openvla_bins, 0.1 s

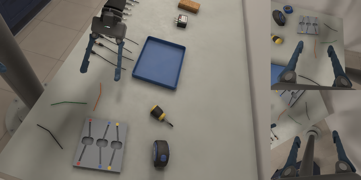R -346 -9 371, -10 54 83, -59 64 -49, 124. L -111 -56 579, -23 95 20, -97 -24 4, 95. Camera 569, 10 -54 -83

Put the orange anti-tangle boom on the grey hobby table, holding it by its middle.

128 128 128 128 128 128 255 128 128 128 128 127 128 255
